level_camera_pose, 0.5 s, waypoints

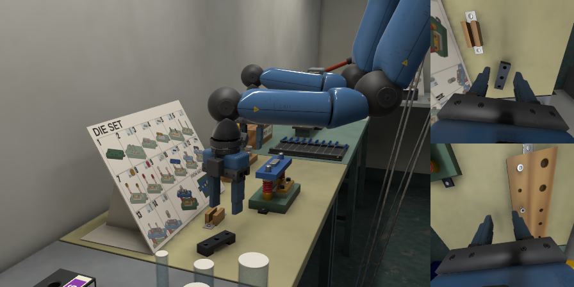R 118 348 1361, 0 100 0, -92 0 40, 42. L 23 364 886, 1 100 1, 78 0 -63, 52. Base. Camera 450, 0 25 97, 100 0 0
R530587590500600500408500540042 L506591471501600501578500437052 B500500500

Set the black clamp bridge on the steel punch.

L501601463500600500573500432052
